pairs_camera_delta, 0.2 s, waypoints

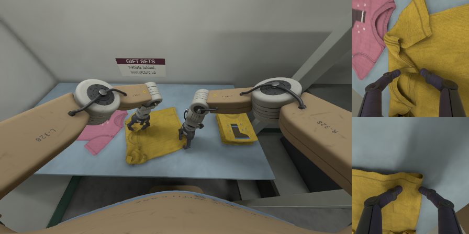R 37 141 654, -19 65 73, 36 74 -57, 34, tips 0 -25 146, 0 26 146. L -223 68 686, -39 55 74, 87 -3 49, 42, tips 0 29 146, 0 -29 147. Base. Head 0 52. Camera 619, 0 -61 -79

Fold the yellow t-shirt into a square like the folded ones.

R: position x=-3 y=-6 z=+6 rotation rx=-0.2 ry=+0.1 rz=-0.1 grip=-17 thumb thumb_x=+0 thumb_y=+9 thumb_z=+0 index index_x=+0 index_y=-9 index_z=+0 | L: position x=-14 y=+5 z=-1 grip=-25 thumb thumb_x=+0 thumb_y=-15 thumb_z=+0 index index_x=+0 index_y=+12 index_z=+0 | base forward=+0 left=-1 turn_left=+0.0
